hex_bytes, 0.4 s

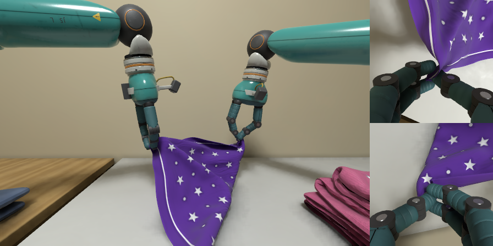R 155 76 433, -17 98 11, -98 -17 2, 0, tips 0 -3 144, 12 2 146, -12 2 146. L -73 78 344, 11 99 12, 39 7 -92, 0, tips 0 8 144, 12 -3 147, -12 -2 146. Base. Head 0 6. Camera 220, 0 10 99, 100 0 0

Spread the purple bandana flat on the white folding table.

89787965A7A47B7AFDFFF8008008008008008008008008007D27CB65184487D8DEFFF800800800800800800800800800800800800800800
